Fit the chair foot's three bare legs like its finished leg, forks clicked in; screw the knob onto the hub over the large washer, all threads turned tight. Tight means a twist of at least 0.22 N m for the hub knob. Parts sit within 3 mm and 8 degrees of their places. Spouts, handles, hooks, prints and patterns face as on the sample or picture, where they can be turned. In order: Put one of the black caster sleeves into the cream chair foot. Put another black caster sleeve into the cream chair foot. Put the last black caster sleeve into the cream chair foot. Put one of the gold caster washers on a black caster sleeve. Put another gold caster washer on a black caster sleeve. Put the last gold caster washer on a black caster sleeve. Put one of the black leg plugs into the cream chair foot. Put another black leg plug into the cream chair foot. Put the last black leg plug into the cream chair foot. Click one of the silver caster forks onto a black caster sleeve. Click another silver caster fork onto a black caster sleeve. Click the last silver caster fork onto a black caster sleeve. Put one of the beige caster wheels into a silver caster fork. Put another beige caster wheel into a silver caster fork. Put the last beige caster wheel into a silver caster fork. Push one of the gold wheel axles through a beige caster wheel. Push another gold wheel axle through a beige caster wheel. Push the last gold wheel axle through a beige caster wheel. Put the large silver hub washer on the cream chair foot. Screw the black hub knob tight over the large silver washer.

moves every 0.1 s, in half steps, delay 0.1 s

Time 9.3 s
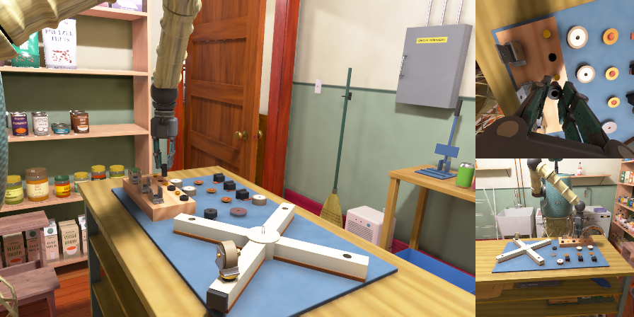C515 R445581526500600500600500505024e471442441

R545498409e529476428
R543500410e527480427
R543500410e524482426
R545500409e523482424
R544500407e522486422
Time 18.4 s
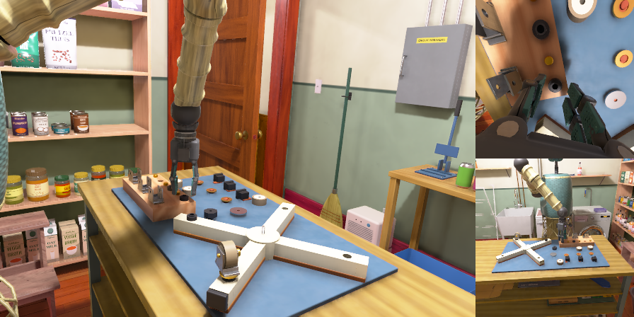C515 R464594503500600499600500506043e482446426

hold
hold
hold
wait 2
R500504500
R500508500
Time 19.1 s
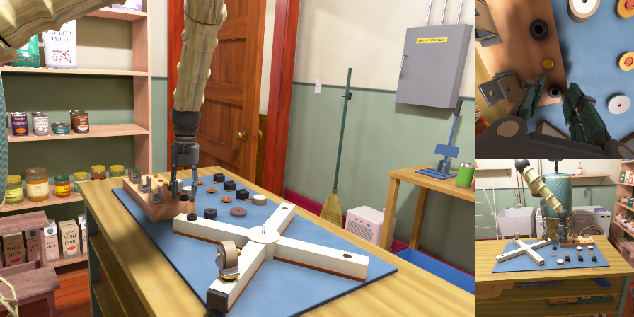C515 R464595503500600500600500506043e482446427

R500508500
R500506500
R500504500
hold
R500500500500500500460
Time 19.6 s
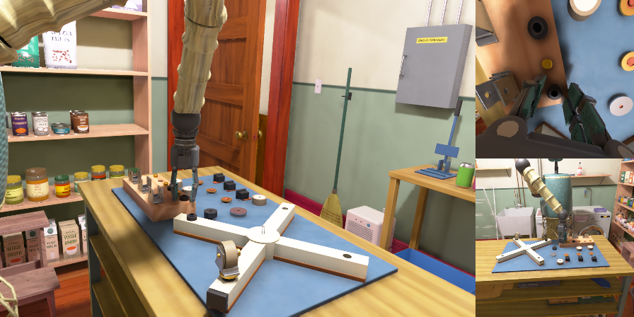C515 R464597503500600500600500506043e482447427

R499500498500500500460
R499500498500500500460
R498500501500500500469
hold
hold
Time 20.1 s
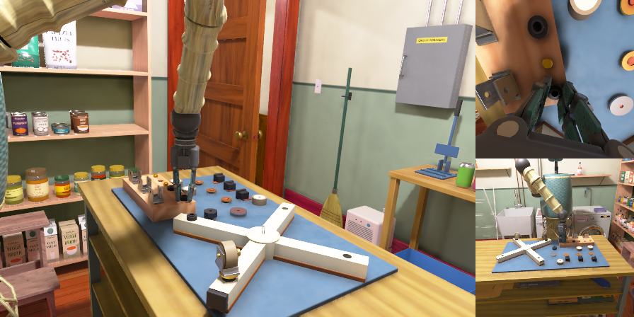C515 R464597503500600500600500506023e482447427

R500500500
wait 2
R500488500
R500476500
R498460501e501480475
R500450500
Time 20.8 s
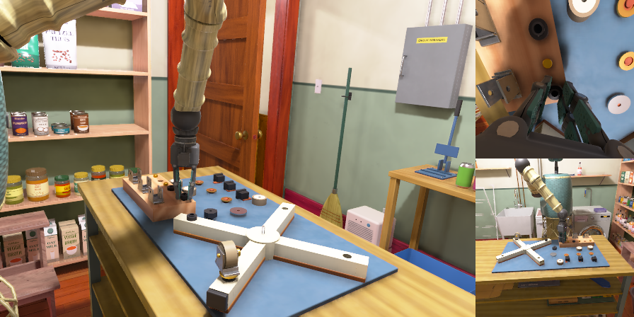C515 R464594503500600500600500506023e482444425

R503450496
R509458491
R525470483
R541484471e517500449
R560490455e526506434
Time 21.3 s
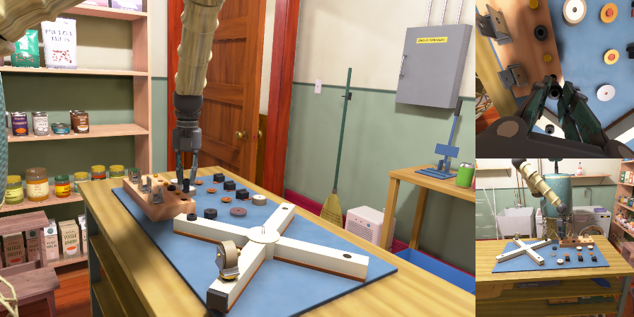C515 R468583500500600500600500506023e483440414

R575492443e528506424
R581494438e526508421
R583498437e522512422
R584498439e519512424
R586498438e518514427
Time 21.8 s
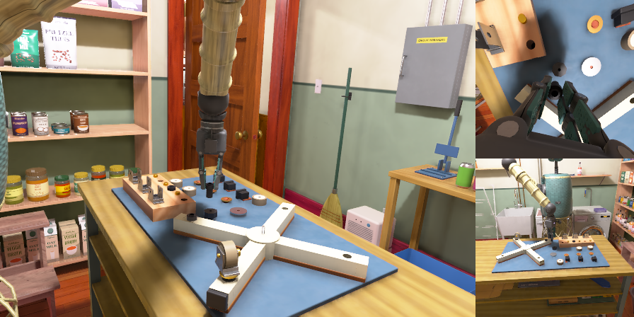C515 R489581484499600500600501506023e490443392

R583498437e516516428
R585500436e513518431
R583500437e510518435
R583500437e510520437
R586500438e508522438
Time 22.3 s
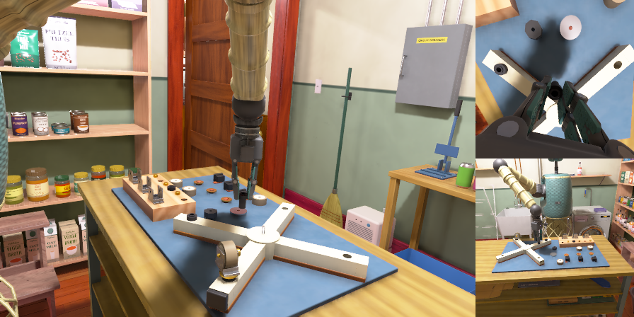C515 R512581467499600500600501506023e493448373

R586500438e508524443
R583502437e508526447
R583502437
R583502437
R584500439e504526458
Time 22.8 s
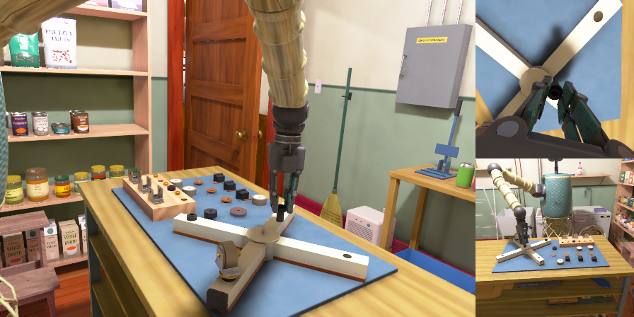C515 R536581450499600500600501506023e495455358

R584504439e506530462
R584506439e507530468
R578510442e506528475
R572514447e506530481
R557518457e508528489
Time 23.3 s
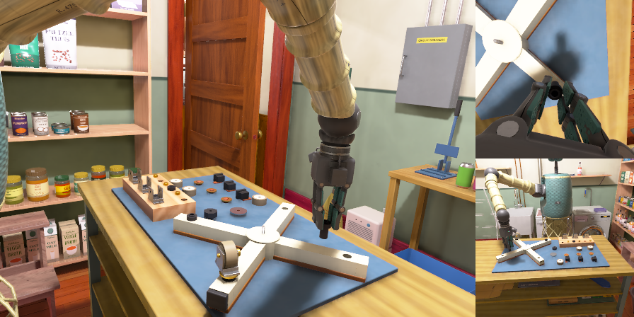C515 R559583433499600500600501506023e497464350

R542520468e507522496
R523516484e504514500
R508512494
R502504499
R498500501
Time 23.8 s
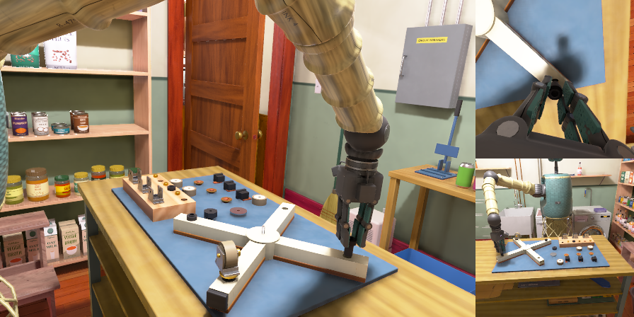C515 R567588427500600500600500506023e498468349

hold
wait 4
R496496502
hold
R498498501
hold
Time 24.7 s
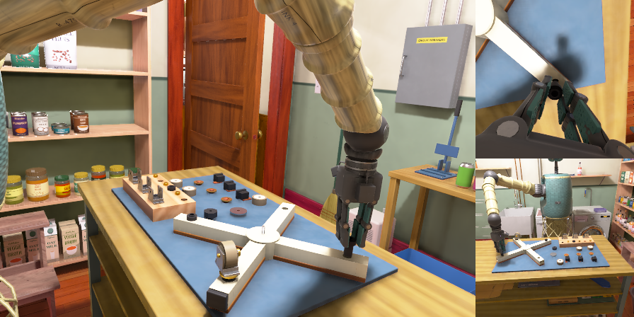C515 R567588427500600500600500506023e498468349

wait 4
R499500503
R500500504
R498500505
hold
R497500504
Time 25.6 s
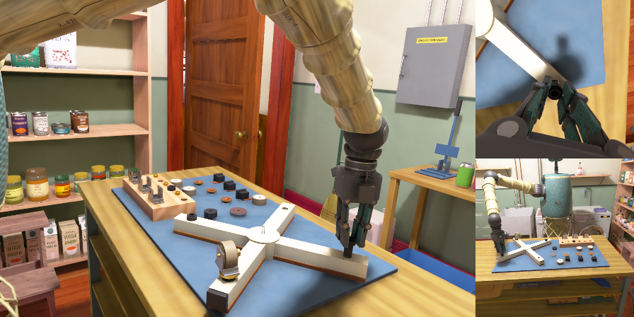C515 R567588428500600500600500506023e498468350

R499502503
R498506501
R498508501
R498508501
R500506500
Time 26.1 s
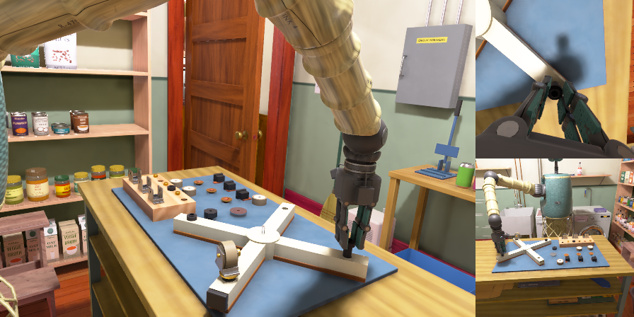C515 R567589428500600500600500506023e499468351

hold
R500506500
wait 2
R498510501
R498512501
hold
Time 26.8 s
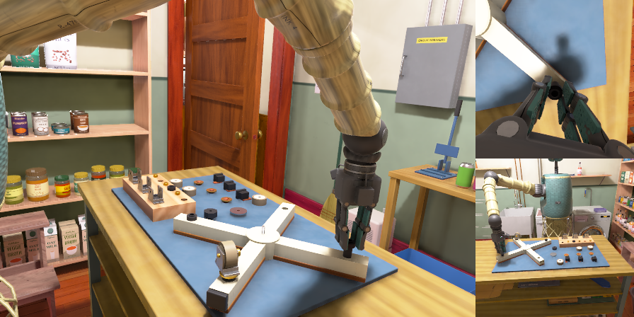C515 R567590428500600500600500506023e499469351

hold
R498506501
R498502501500500500512
R498500501
hold
hold
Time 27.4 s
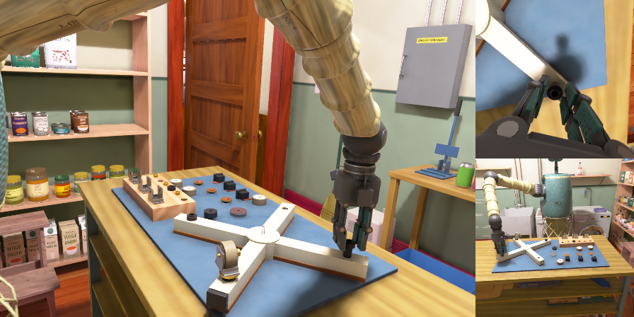C515 R567590428500600500600500506035e499468351

hold
R500492500
R500486500
R498484501
R498484501
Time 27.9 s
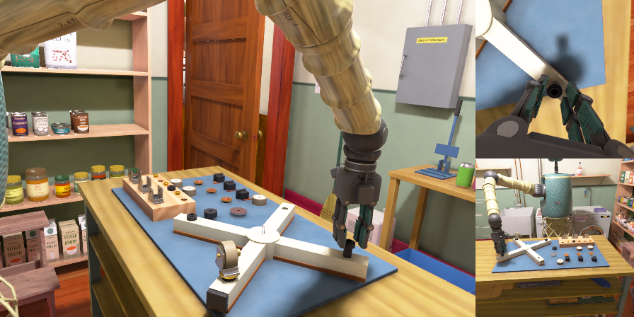C515 R567588428500600500600500506035e498467350

hold
R498496501
R498500501500500500483
hold
hold
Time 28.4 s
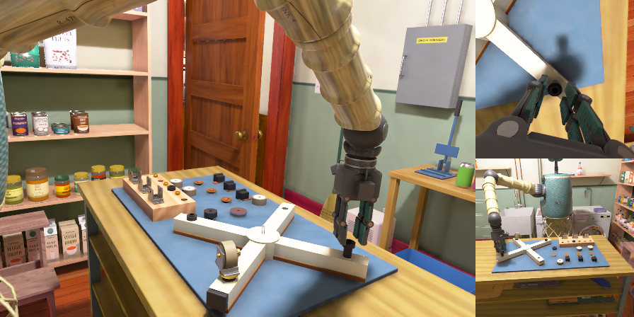C515 R567587428500600500600500506017e498467350

hold
hold
R500504500
R498512501
R498520501e504514500
R498522501
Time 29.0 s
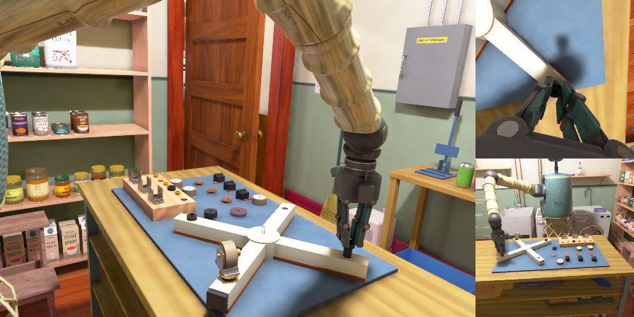C515 R567588428500600500600500506018e498468350

R500532500
R500540500
R500546500499500503500
R500550500
R500546500
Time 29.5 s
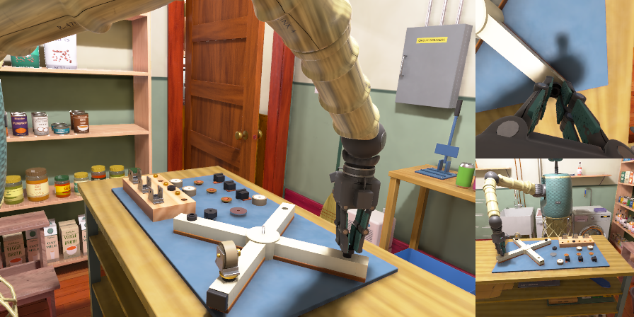C515 R567593428500600499600500506018e500470352

R497540499
R497534499
hold
hold
R498520501501500502507
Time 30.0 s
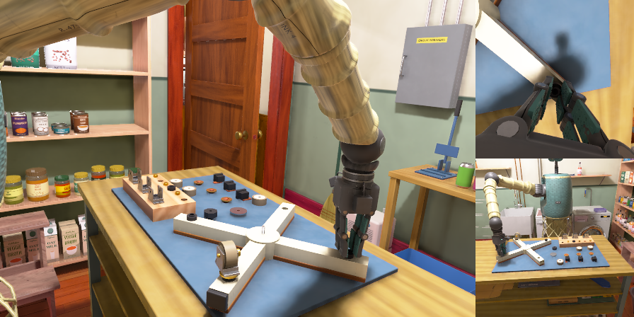C515 R567594428501600500600499505018e500471353

R496504502
R486482511e496492493
R472462525
R450458542
R429470559500500500504
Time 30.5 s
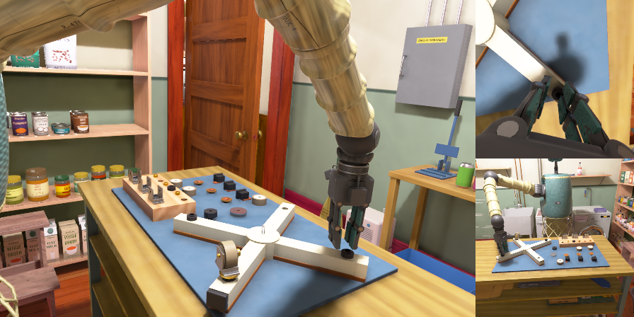C515 R561588433500600500600500506025e498466352

R418486569e495468531
R417494572500500500504e497474535
R416496570e496474542
R414496571501500502504e497476548
R413496572e497476553
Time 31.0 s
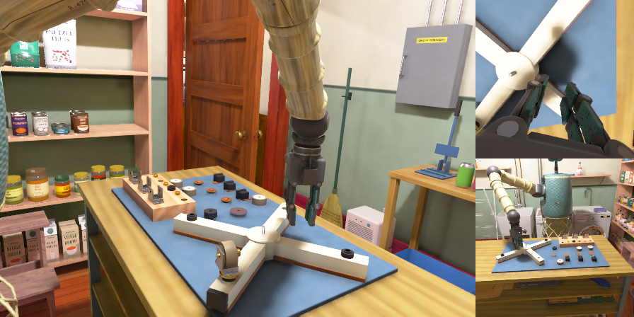C515 R538586451500600500600500505038e497457363

R413496573500500500504e495476558
R414498571e494478561
R416500570e493480563
R416500570e491480564
R414500571e489482568
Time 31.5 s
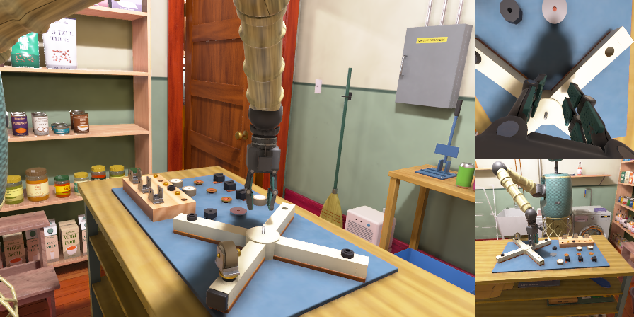C515 R514586471500600500600500505042e495451381

R414498571e488484571
R416498570
R414500571
R414500571e481490576
R414500571
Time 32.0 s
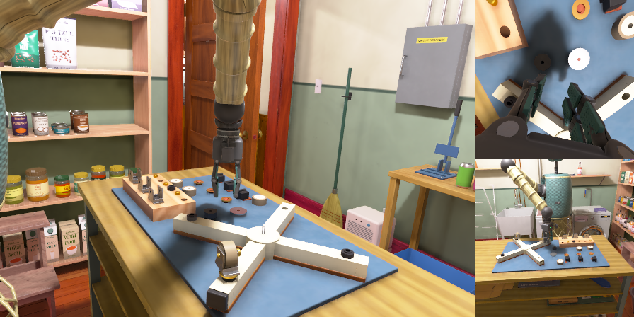C515 R491586490500600499600500505042e490446402

R416502570
R416502570e473496578
R414502571e474502575
R416504570
R416508570
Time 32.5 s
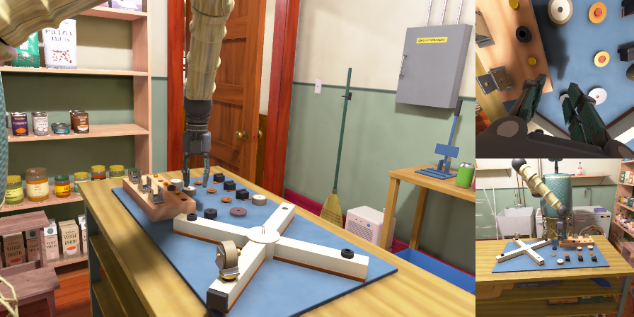C515 R468587509500600499600500505042e482444425

R419512566e466510577
R423518562
R446526544
R466530530
R484528512
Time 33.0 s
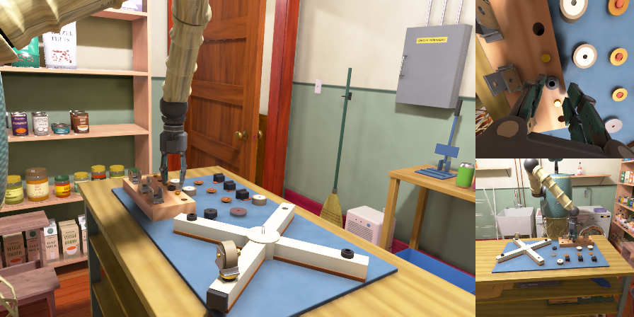C515 R450593523500600499600500505042e473448443

R496520502
R502508499
hold
hold
hold
hold
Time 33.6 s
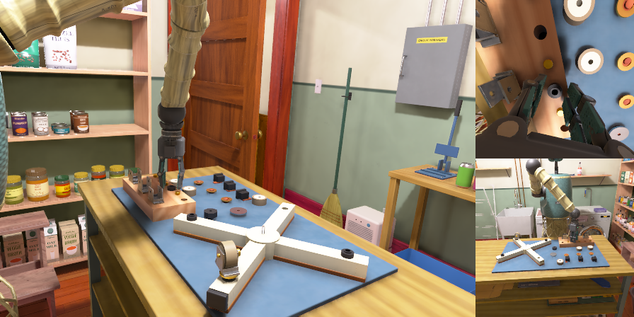C515 R450595524500600500600500505042e473449445

hold
R500500500
R502502499
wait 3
R499502498
R499504498
